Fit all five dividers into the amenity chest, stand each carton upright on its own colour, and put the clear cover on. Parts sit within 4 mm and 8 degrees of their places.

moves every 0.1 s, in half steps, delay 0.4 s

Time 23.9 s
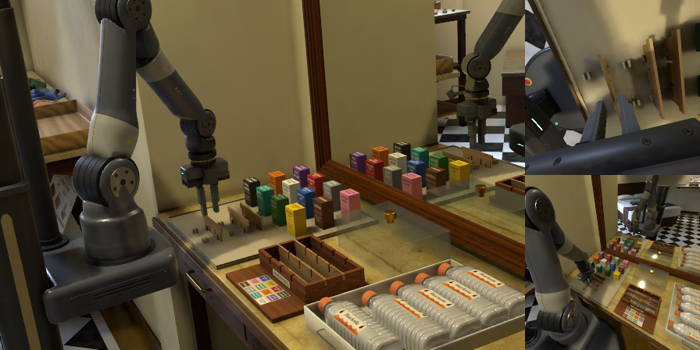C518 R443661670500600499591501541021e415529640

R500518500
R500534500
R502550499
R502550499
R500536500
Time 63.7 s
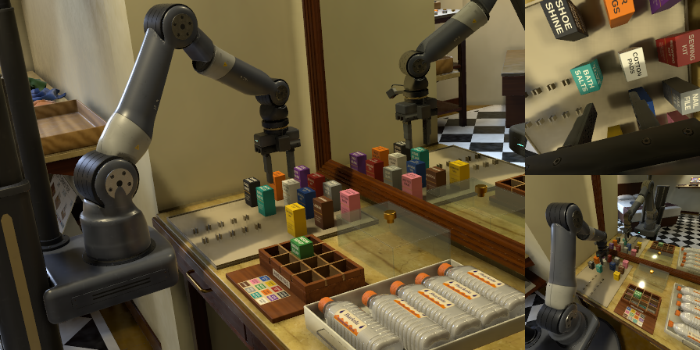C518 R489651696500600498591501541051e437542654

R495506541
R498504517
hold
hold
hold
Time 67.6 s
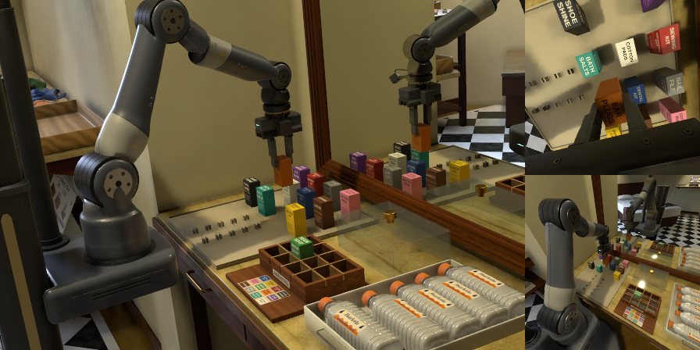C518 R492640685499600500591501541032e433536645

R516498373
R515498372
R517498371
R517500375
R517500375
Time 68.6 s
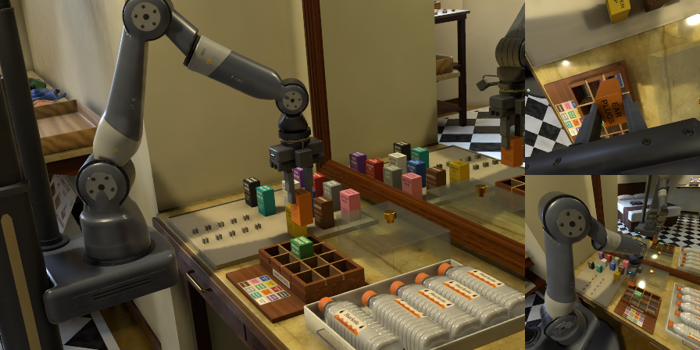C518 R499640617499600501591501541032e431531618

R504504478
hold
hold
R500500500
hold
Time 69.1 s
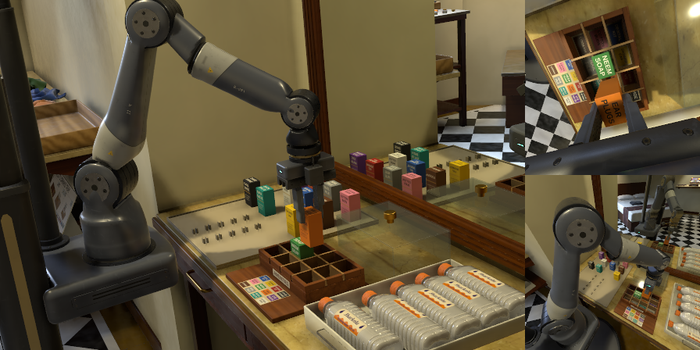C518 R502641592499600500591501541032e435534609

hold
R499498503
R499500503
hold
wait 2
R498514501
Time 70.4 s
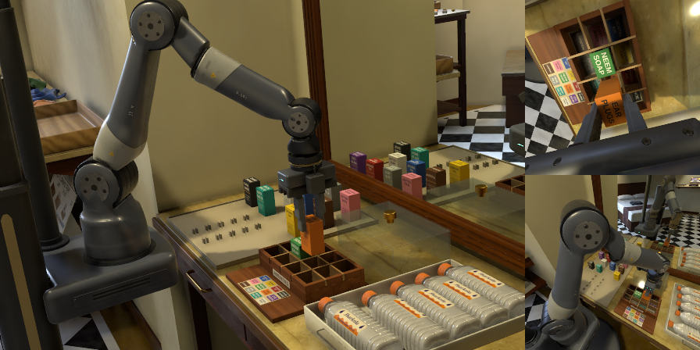C518 R502646591499600500591501541032e437535608

R499534503
R498526501
R500520500
R500514500
R500510500500500500510
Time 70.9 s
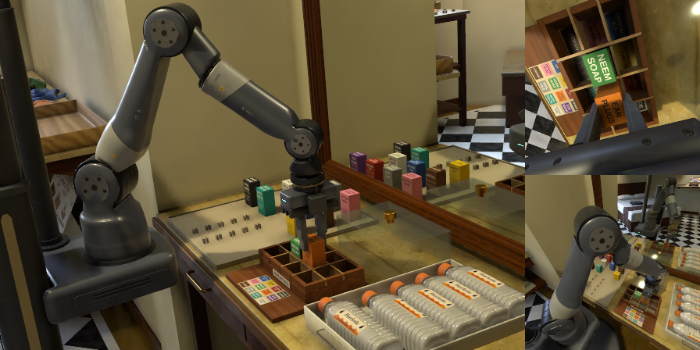C518 R502657592499600500591501541032e444539607

hold
R500498500
hold
hold
hold
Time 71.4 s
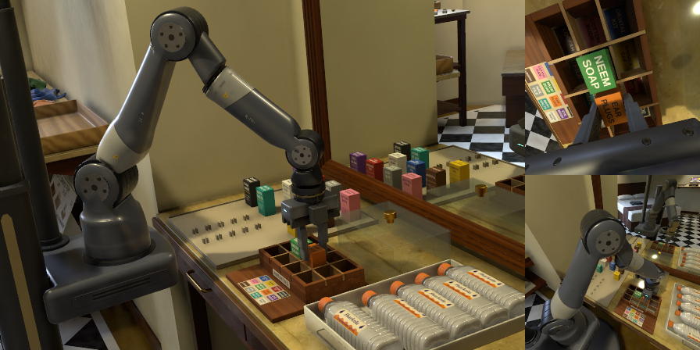C518 R502662592499600500591501541038e447541606

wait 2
R497484499
R498468501
R500458509
R502458521500496500500
R510470552500484500500
R516484585500472500520
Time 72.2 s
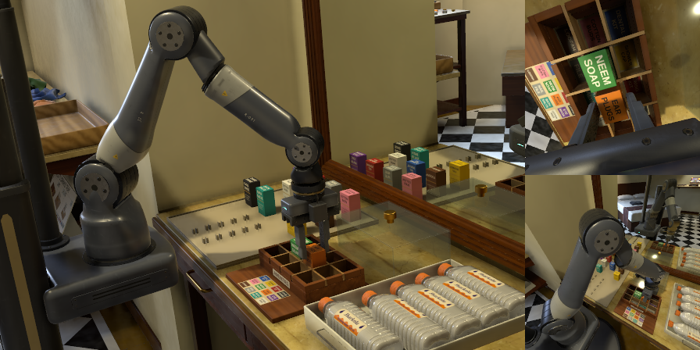C518 R502659592499600500591501541042e446540606

R518494606500462500500
R520498614500454500500
R521500618500448500500
R522500620502442499500
R521500618502438499500
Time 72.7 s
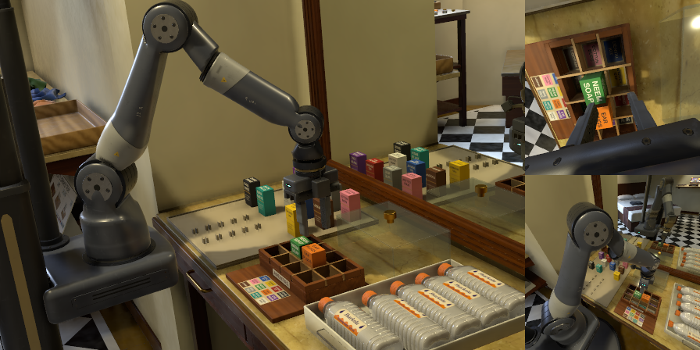C518 R505651605499600500584501554050e442537612

R521500618502436499500
R521500616501436502500
R521498616501438502500
R521500616502440499500
R520500617502440499500
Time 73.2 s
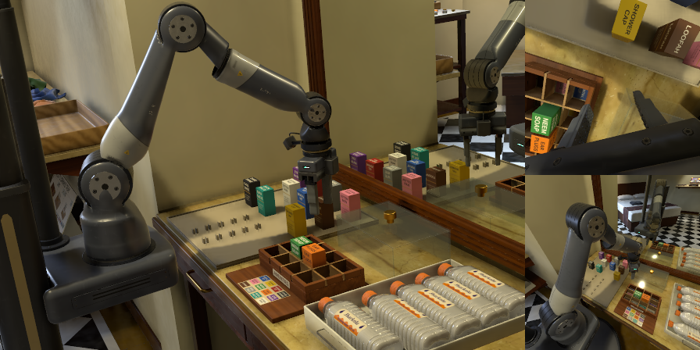C518 R511652637499600499545501589062e446540626

R520500617502444499500
R520500614502450499500
R519500608502460499500
R516500593500468500500
R512504564500480500500
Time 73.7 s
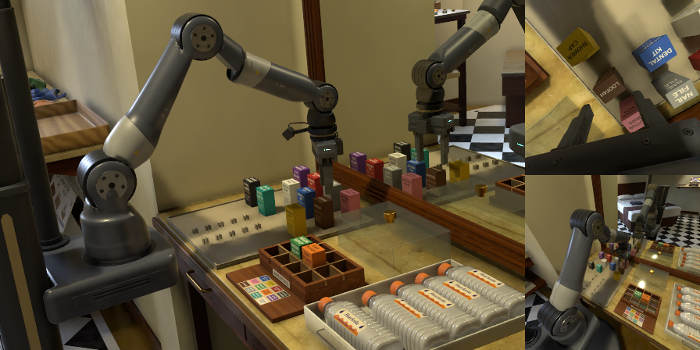C518 R518652669499600499488501599062e451547641

R507508535502490499500
R501504511
hold
R499500498
hold
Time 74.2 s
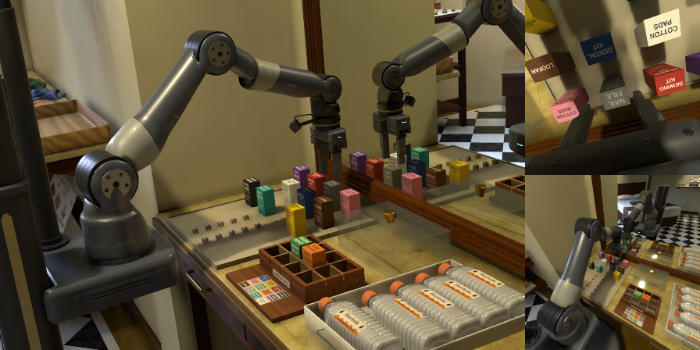C518 R523653693499600499459501591062e456558655

hold
hold
R499496498
R500496496
hold
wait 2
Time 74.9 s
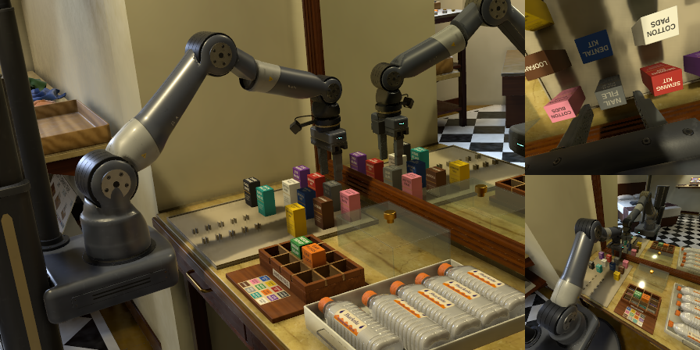C518 R523653694500600499458500591062e457559656

R499506498
R499518498500502500500
R498532496
R498536496
R499532498
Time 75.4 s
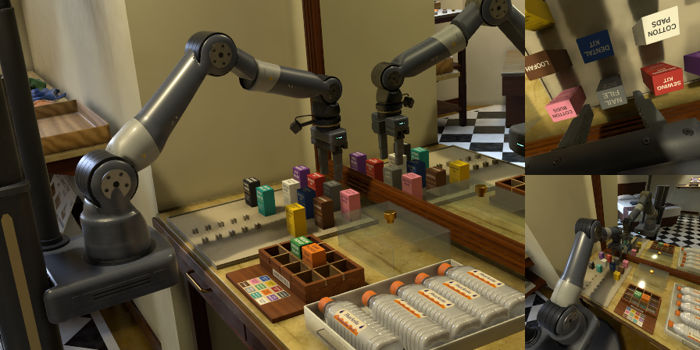C518 R523653694500600499458500591062e457559656

R499520498500500500477
R499510498
R499504498
hold
hold
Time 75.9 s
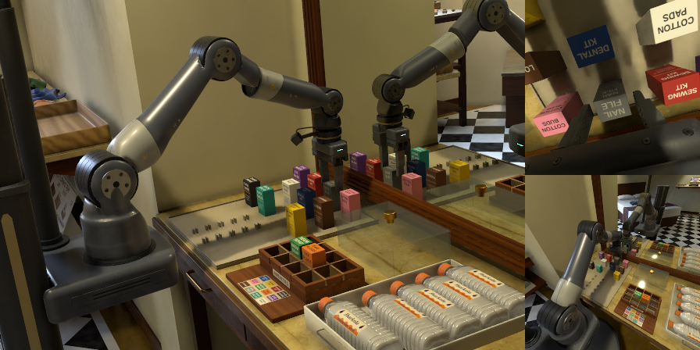C518 R523662694499600499459500591061e459562657

hold
R499498498
R499486498
R499468498
R499438498
R497418495
R490414473
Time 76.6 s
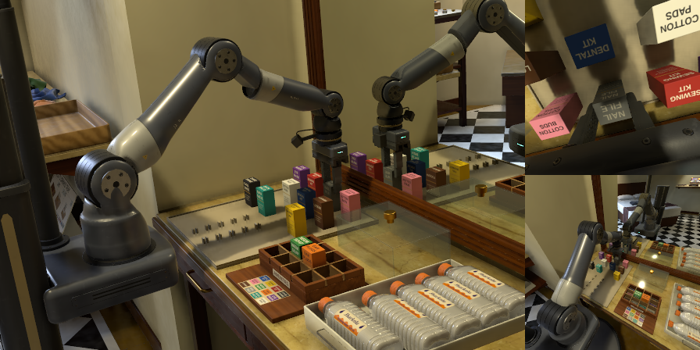C518 R523662694499600499459501591042e459563657

R481428449
R472452418
R462478396
R458492384
R459496386
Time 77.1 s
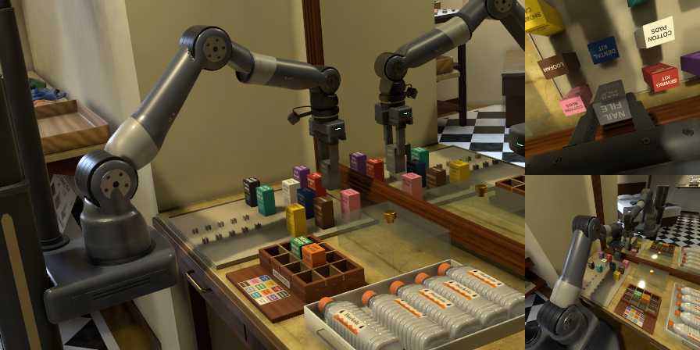C518 R521645690500600499459501591042e454555653

R458498384
R458498384
R458498384
R458498384
R458498384
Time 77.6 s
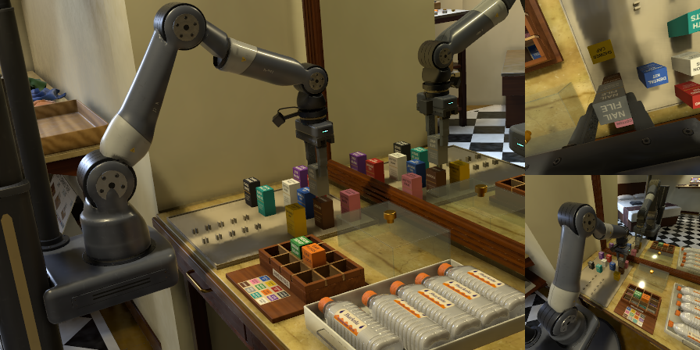C518 R511640662499600500459500591042e444540638

R459498386
R459500386
R459500386
R461500389
R466502403
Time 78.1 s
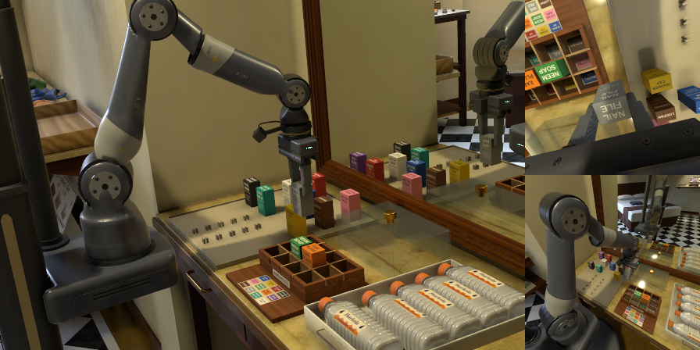C518 R499640631499600500459500591042e433532624

R475506427
R486506457
R495504482
hold
R500500500
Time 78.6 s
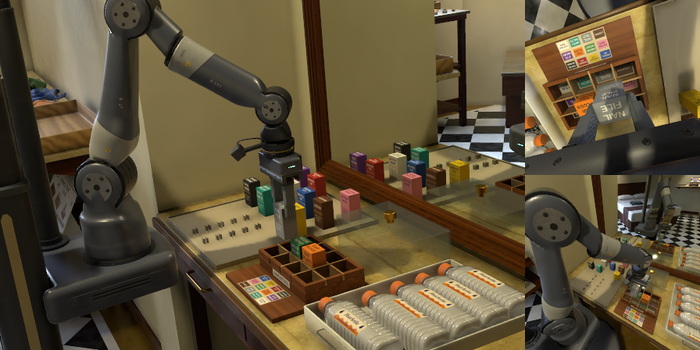C518 R488641602499600501459499591042e424529614

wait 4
R501500502
hold
hold
hold
R498514501
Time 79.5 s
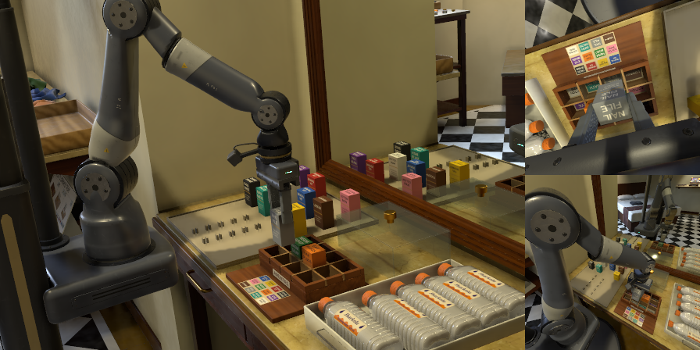C518 R487641599499600500459500591042e424529613

R498532501
R500540500
R500540500
R498540501
R498538501
R500534500
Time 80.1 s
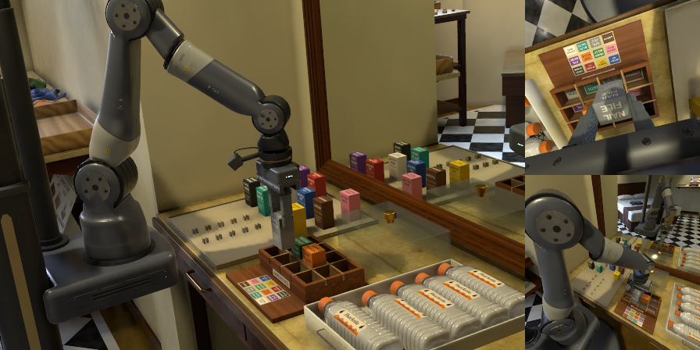C518 R487645599499600500459500591042e426530612

R500532500
R499528498
R499522498
R500516500
R498510501500500500510
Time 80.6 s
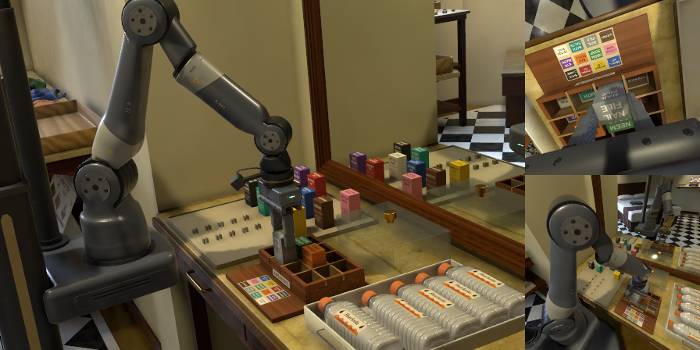C518 R487656599499600500459500591042e434533611

hold
R500498500
hold
hold
hold
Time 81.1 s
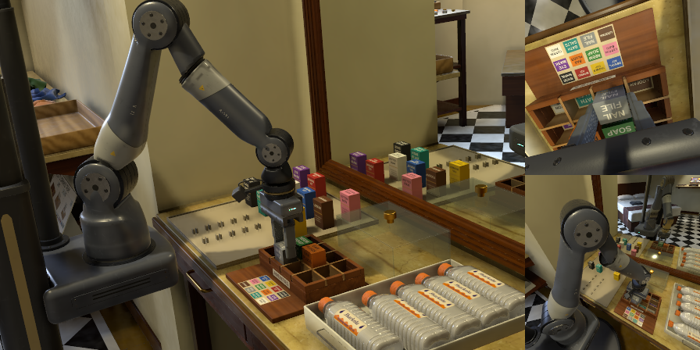C518 R487661599499600500459500591048e438535610

R499482498
R499466503
R502458521
R509460545
R518472579
R524486608500500500510
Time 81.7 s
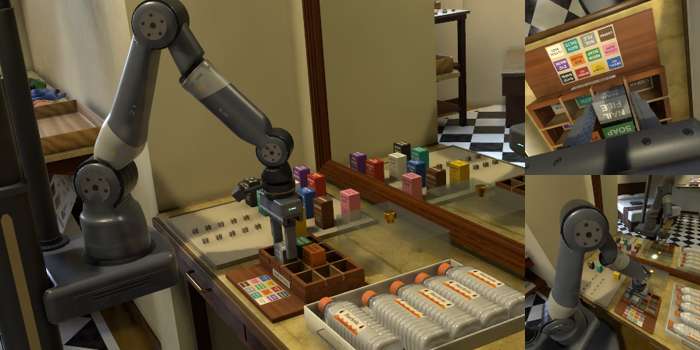C518 R487660599499600500459500591052e437534610

R524496621
R526498624
R526500624
R525500623
R526502624
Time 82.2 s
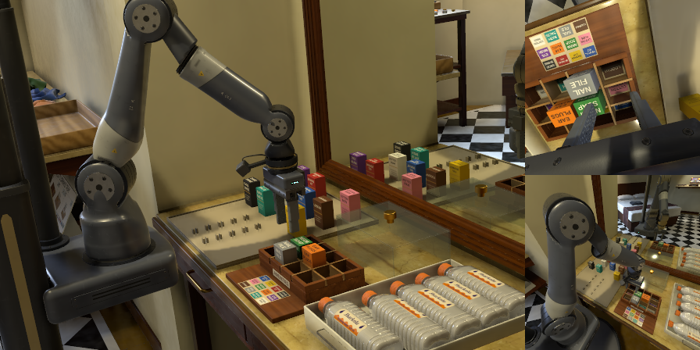C518 R491652615499600499459500591055e433532618

R526502624
R526500624
R527500622
R527500622
R525500623
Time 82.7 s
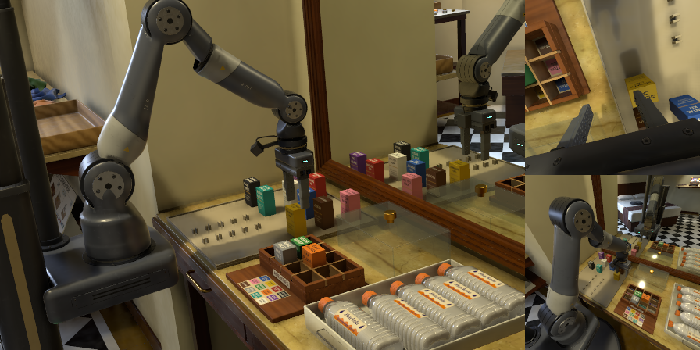C518 R498651649499600499459501591062e439536632

R524500621
R526500620
R524502616
R521504607
R517504577
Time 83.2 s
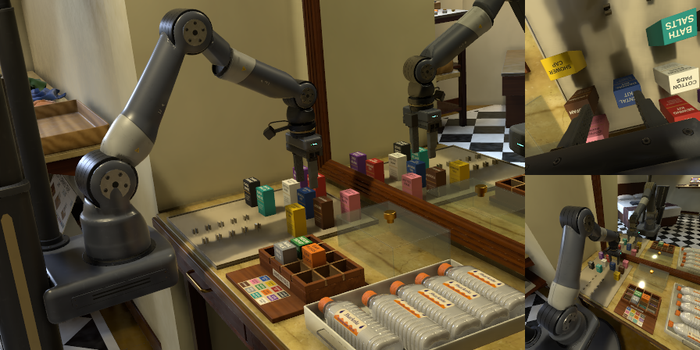C518 R506652683499600498459501591062e446546649

R510506544
R504504520
hold
hold
hold
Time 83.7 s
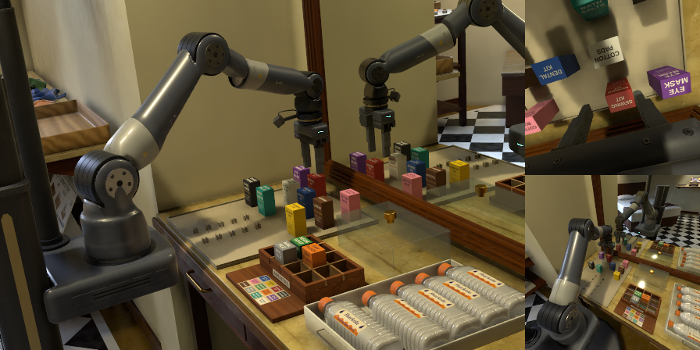C518 R513653712499600498459501591062e452561665

hold
hold
R500496496
hold
hold
hold
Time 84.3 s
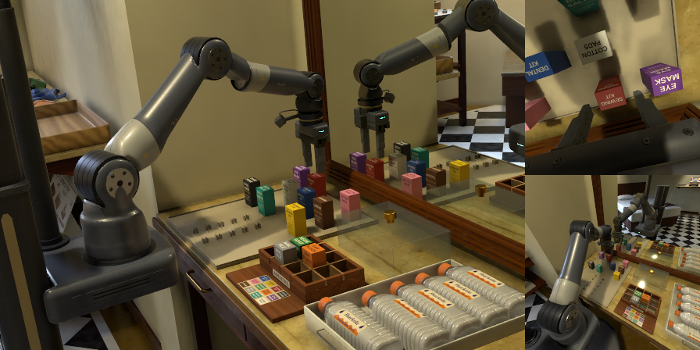C518 R514653714499600499459501591062e453563666

R500506496
R500518496
R501530497
R499538498
R499532498
R499520498502500499476
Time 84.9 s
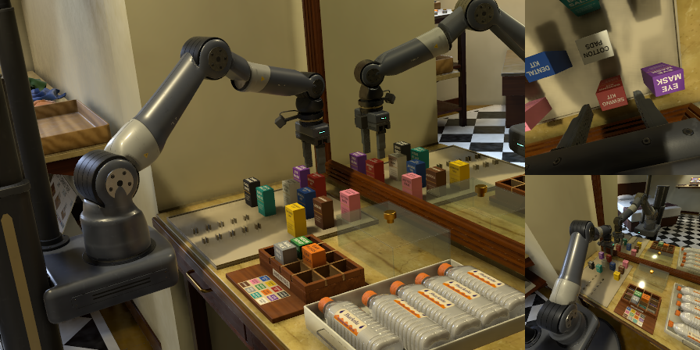C518 R514654714499600499459501591062e453563666

R499510498
R499504498
hold
hold
hold
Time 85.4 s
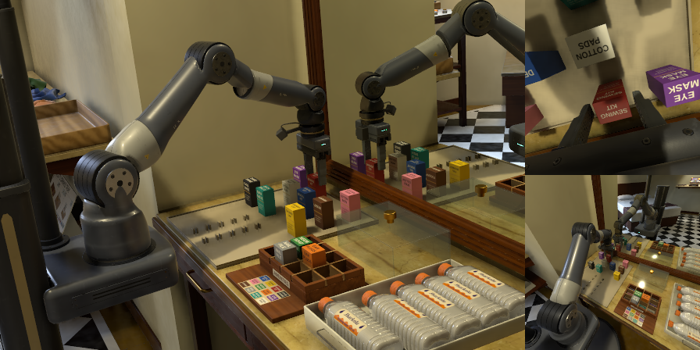C518 R514662714500600499459500591056e455566667

R499496498
R499486498
R498468496
R499444489
R500426475
R500424445
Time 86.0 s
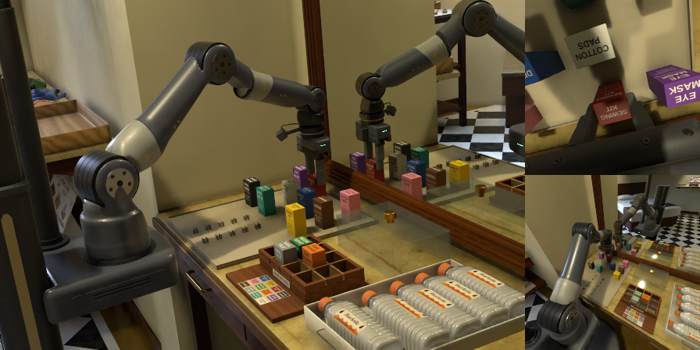C518 R514662714500600499459500591042e455566667

R500434416
R499456394
R498476383
R497490381
R499496380
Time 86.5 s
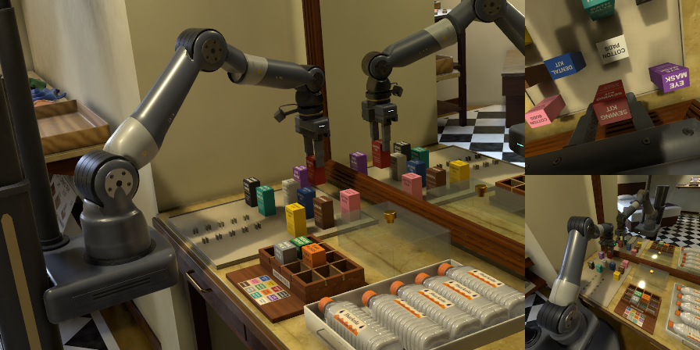C518 R514646705500600500459500591042e451557661

R498498383
R497498381
R497498381
R498498378
R499498380
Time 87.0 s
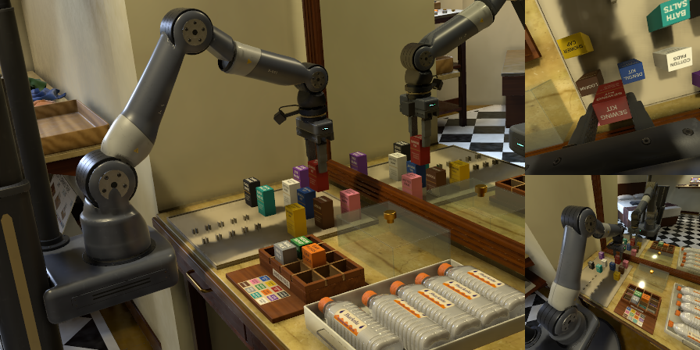C518 R513642674499600500459500591042e446544644

R499498380
R499498380
R499498380
R499498380
R498500383
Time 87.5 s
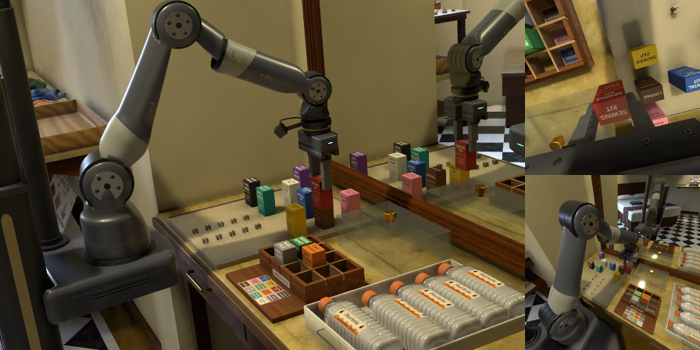C518 R512642642499600500459499591042e443538630

R498500387
R498500399
R499498426
R499498453
R500498479
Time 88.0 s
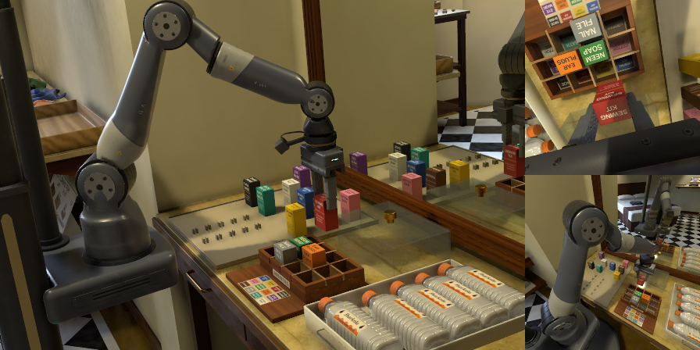C518 R511642610499600501459499591042e441536617

hold
hold
R498500501
hold
hold
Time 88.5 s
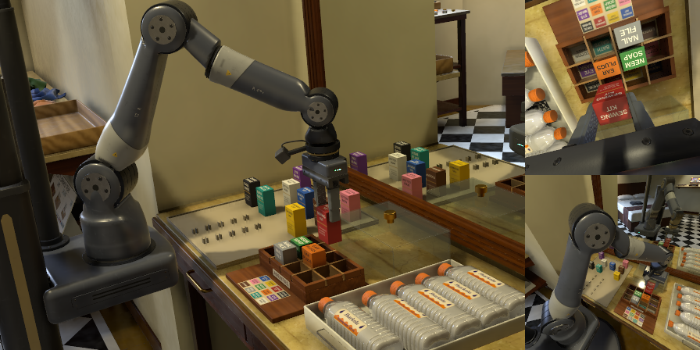C518 R511641595499600500459499591042e442537610

R499500503
R497500504
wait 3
R499514498
R501530497
R501540497
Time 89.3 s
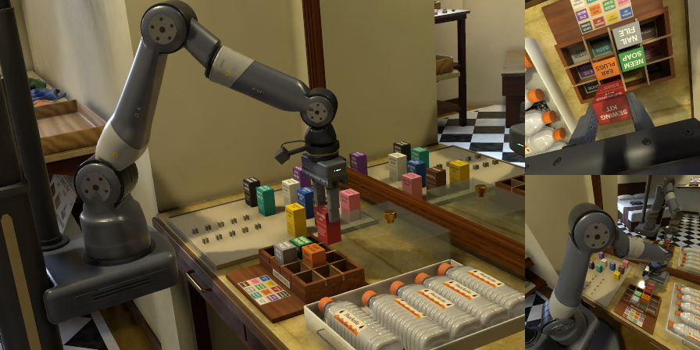C518 R511642596499600500459499591042e442537610

R500542500
R498540501
R498536501
R497534499
R497532499
R500526500
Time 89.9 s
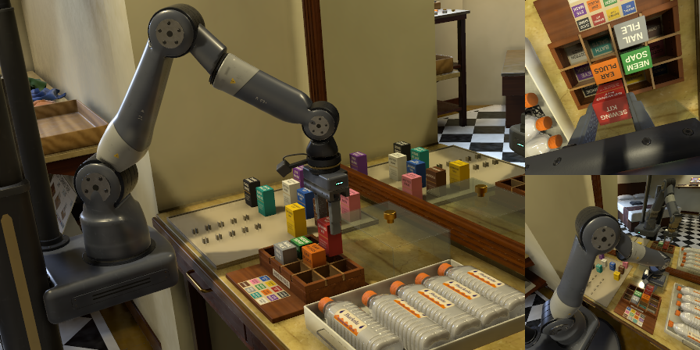C518 R511650595499600500459499591042e446540609

R500522500
R500516500
R497510499500500500510
hold
R500498500
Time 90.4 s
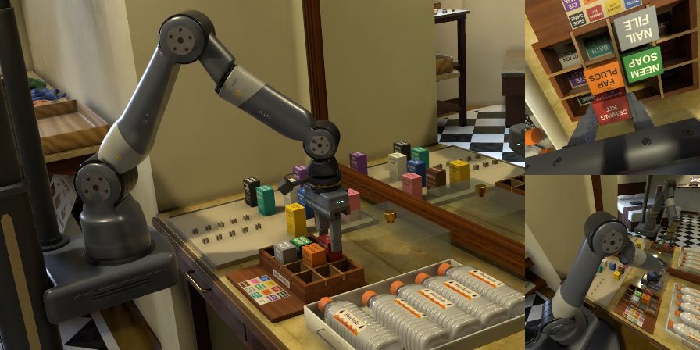C518 R511659595499600500459499591042e451543608

hold
hold
hold
hold
hold
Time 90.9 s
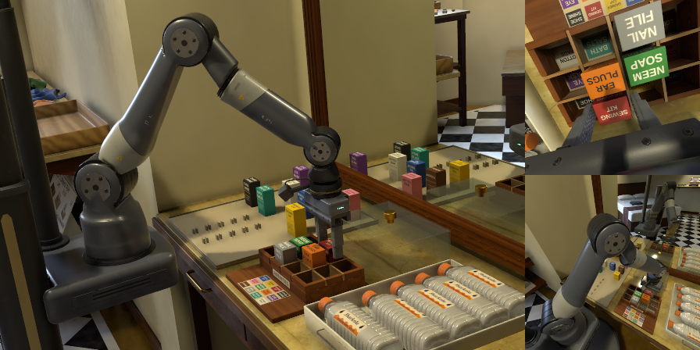C518 R511662595499600500459499591052e452544608

R497482499
R498464501
R497452506
R493450520500504500500
R483462552500516500500
R470480587500528500500
R461494609500538500500
R458498616500546500500
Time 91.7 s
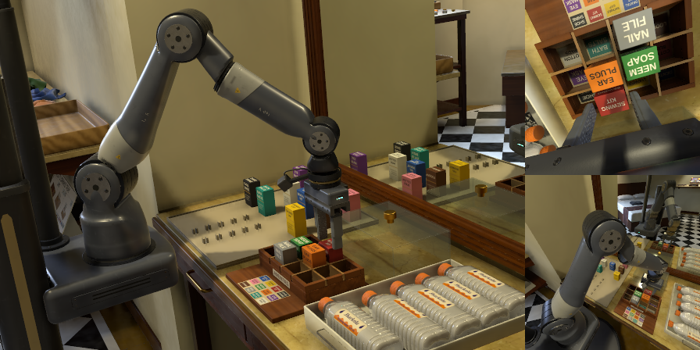C518 R511655596499600500459499591052e448542609

R459498618500554500500
R460500619501560502500
R460500619503562501500
R459500618502564499500
R458498620502566499500
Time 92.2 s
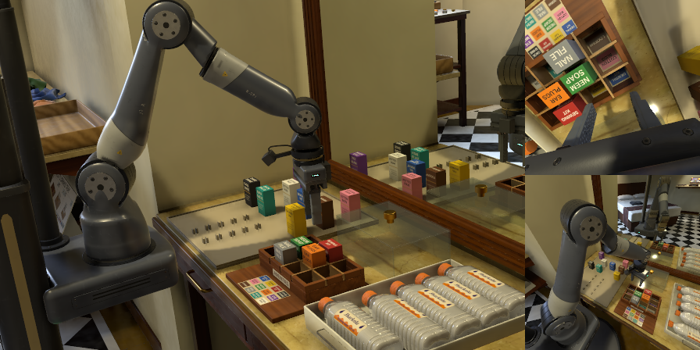C518 R503650619499600499486501599052e440536619

R460500619503566501500
R460500619501564502500
R458500620500562500500
R458498620502556499500
R460500619503550501500
